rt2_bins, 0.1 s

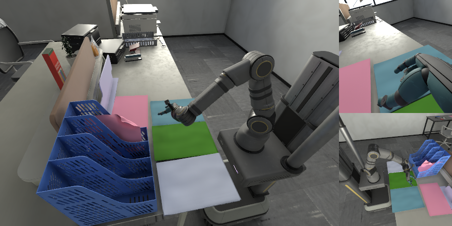R 465 -198 111, 67 -47 -58, -65 -75 -15, 39, tips 12 4 105, 13 75 106, 5 36 62. Camera 573 419 687, -16 -71 -69, -98 20 2

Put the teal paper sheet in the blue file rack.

0 127 125 120 124 133 123 129 128 128 128 128 128 128 128 128 128
